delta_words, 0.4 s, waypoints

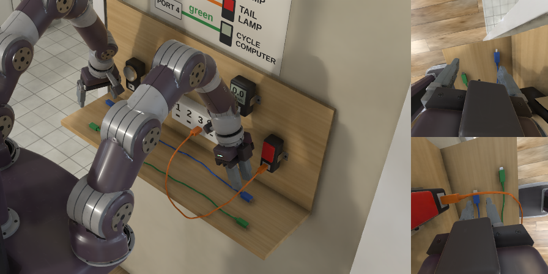R 161 1156 1202, 29 94 -16, -64 7 -76, 31. L -244 1161 1529, -14 96 25, 88 0 48, 90. Base. Camera 1225, 4 65 76, 100 -6 0

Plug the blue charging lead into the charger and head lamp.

R right 3 down 10 away 2 cw 3 L left 1 down 10 away 7 ccw 2 B500500500
